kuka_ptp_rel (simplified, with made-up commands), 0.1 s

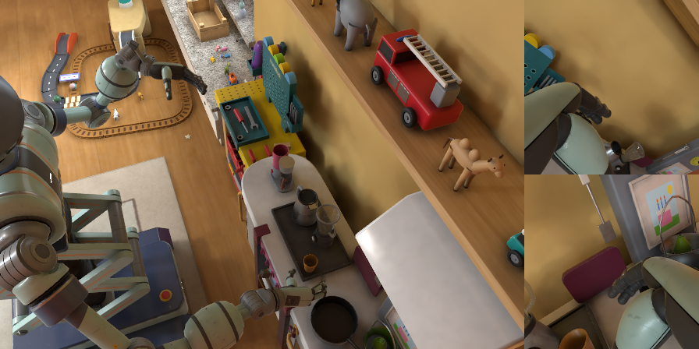R joints 31 43 -35 75 -146 23 -93, 708 -348 93, 55 61 -57, 74 -67 0, 77, tips 15 1 124, 24 93 126, 6 94 125, -10 40 66. L joints 30 38 6 124 71 -75 83, 524 205 429, 18 -95 -25, -96 -23 17, 96, tips 15 12 123, 21 -106 124, 4 -106 125, -13 -107 122. Torso joints 141. Camera 408 -784 1318, 20 56 -80, 94 -35 0

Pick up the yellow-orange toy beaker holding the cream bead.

R: PTP_REL {A1 0.00, A2 -0.63, A3 0.13, A4 -0.25, A5 -0.65, A6 0.10, A7 0.13}
R: GRIP(74.2)
R: SET_thumb({thumb_x -0.1, thumb_y 3.2, thumb_z 0.0})
R: SET_middle({middle_x 0.0, middle_y -3.4, middle_z 0.0})
L: PTP_REL {A1 -0.01, A2 -0.01, A3 0.00, A4 -0.05, A5 0.01, A6 0.01, A7 -0.04}
